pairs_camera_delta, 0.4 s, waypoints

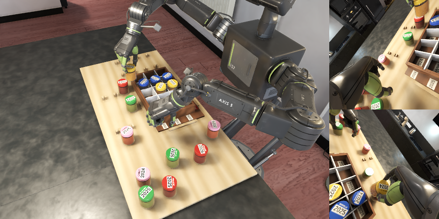R -146 -178 1013, -1 70 71, -56 59 -59, 25, tips 15 19 124, 16 73 126, 6 44 63, -10 42 56, -22 41 51. L -14 49 856, 0 71 70, 100 6 -6, 39, tips 15 -10 124, 15 -83 125, 6 -44 74, -10 -40 66, -21 -39 59. Base. Camera 759, 0 -71 -70

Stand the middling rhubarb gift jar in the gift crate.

R: position x=+74 y=+35 z=-20 rotation rx=-0.3 ry=-8.7 rz=-9.4 grip=-15 thumb thumb_x=+1 thumb_y=+18 thumb_z=-4 index index_x=+2 index_y=-19 index_z=-5 middle middle_x=+0 middle_y=+0 middle_z=+0 ring ring_x=+0 ring_y=+0 ring_z=+0 little little_x=+1 little_y=-1 little_z=+0 | L: position x=-23 y=+92 z=-89 rotation rx=-0.2 ry=-5.0 rz=-5.0 grip=-1 thumb thumb_x=+0 thumb_y=+0 thumb_z=+0 index index_x=+0 index_y=+0 index_z=+0 middle middle_x=+0 middle_y=+0 middle_z=+0 ring ring_x=+0 ring_y=+0 ring_z=+0 little little_x=+0 little_y=+0 little_z=+0 | base forward=+0 left=+0 turn_left=+0.0
